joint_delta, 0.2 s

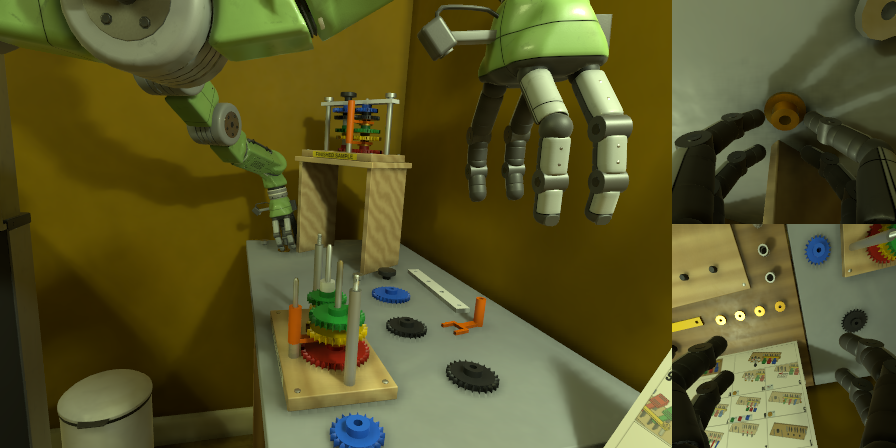R joints 15 -19 90 51 69 -158 -24, 485 -303 304, 9 -2 -100, 21 98 0, 100, tips 18 -58 146, 18 58 146, -18 58 146, -18 -58 146. L joints 58 33 12 32 41 -89 -145, 421 621 24, 24 -9 -97, 33 94 0, 34, tips 18 25 147, 18 -25 147, -18 -25 147, -18 24 147. Torso joints 820. Base. Camera 250 -573 335, 25 95 -20, 97 -25 5

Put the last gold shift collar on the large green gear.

R500500500500500500500501t500500500i500500501m500500501r500500501 L500500500500500500500486t500496499i500505499m500504499r500495499 B500500500
